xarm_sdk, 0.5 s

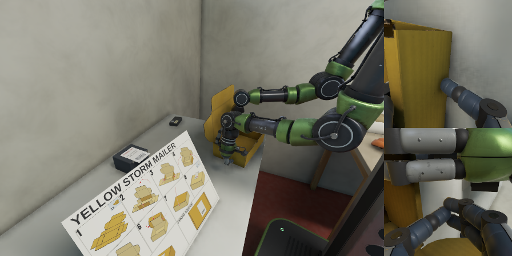R 513 124 110, 7 79 -61, -8 62 78, 0, tips 0 -5 145, 12 3 146, -12 4 146. L 447 115 28, -1 -47 -88, 1 88 -47, 6, tips 0 -1 144, 12 -24 146, -12 -24 146. Base. Camera 175 776 582, 54 -69 -48, -79 -61 0
right.set_servo_cartesian([512.7, 123.5, 109.5, 128.0, 6.0, 179.3])
right.set_gripper_position(0)
right.move_thumb(0.0, -5.4, 144.6)
right.move_index(11.5, 3.3, 146.5)
right.move_middle(-11.5, 4.2, 146.4)
left.set_servo_cartesian([447.4, 114.8, 28.1, -152.2, -0.1, 179.5])
left.set_gripper_position(42)
left.move_thumb(0.0, -0.6, 144.3)
left.move_index(11.5, -24.1, 145.5)
left.move_middle(-11.5, -23.9, 145.6)
base.move(0.0, 0.0, 0.0)

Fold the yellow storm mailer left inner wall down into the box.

right.set_servo_cartesian([511.9, 112.2, 78.6, 128.0, 6.0, 179.3])
right.move_thumb(0.0, 4.0, 139.6)
right.move_index(11.5, -5.2, 142.1)
right.move_middle(-11.5, -4.4, 141.9)
left.set_servo_cartesian([446.9, 114.5, 28.6, -152.0, 0.0, 179.5])
left.set_gripper_position(0)
left.move_thumb(0.0, -6.3, 141.7)
left.move_index(11.5, -17.1, 143.5)
left.move_middle(-11.5, -17.0, 143.5)
